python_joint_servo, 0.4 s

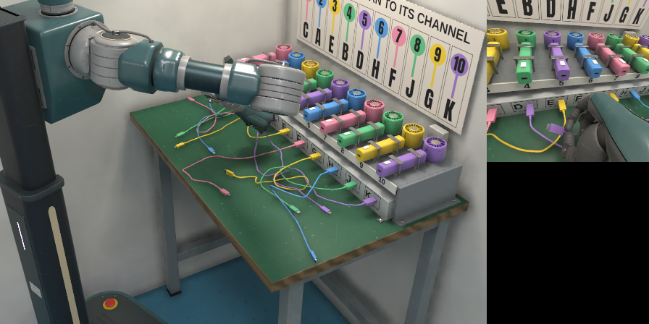R joints 81 62 -112 128 -159 75 -32, 493 -203 74, 36 31 -88, 61 -79 -3, 0, tips 15 40 107, 20 53 109, 7 46 62, -10 44 55, -22 42 50. Torso joints 701. Base. Camera -626 -1095 892, 64 54 -55, 65 -76 0
arm.servo_j([1.406, 1.090, -1.959, 2.226, -2.779, 1.308, -0.566])
arm.gripper.move(0.000)
arm.move_thumb(0.015, 0.040, 0.107)
arm.move_index(0.020, 0.053, 0.109)
arm.move_middle(0.007, 0.046, 0.062)
arm.move_ring(-0.010, 0.044, 0.055)
arm.move_little(-0.022, 0.042, 0.050)
torso.move(0.701)
base.move(0.000, 0.000, 0.000)

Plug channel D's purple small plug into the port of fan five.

arm.servo_j([1.406, 1.072, -1.953, 2.222, -2.770, 1.321, -0.562])
arm.move_thumb(0.018, 0.051, 0.101)
arm.move_index(0.021, 0.043, 0.103)
arm.move_ring(-0.011, 0.043, 0.056)
